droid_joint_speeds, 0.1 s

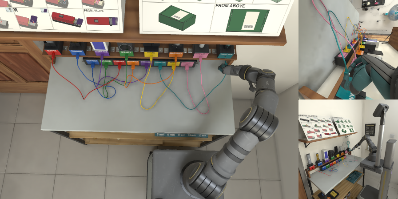R joints 36 46 4 86 -115 -60 -1, 573 -148 131, 70 0 -71, -1 100 0, 2, tips 14 28 90, 15 48 92, 6 38 53. Torso joints 577. Base. Camera 88 197 1145, 29 1 -96, 2 -100 0

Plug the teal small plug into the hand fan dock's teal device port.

[-0.01, 0.03, 0.00, -0.03, 0.00, 0.01, 0.00, 1.00, 0.000, 0.000, 0.000, 0.000, 0.000, 0.000, 0.000, 0.000, 0.000, -0.001, 0.000, 0.000, 0.00]
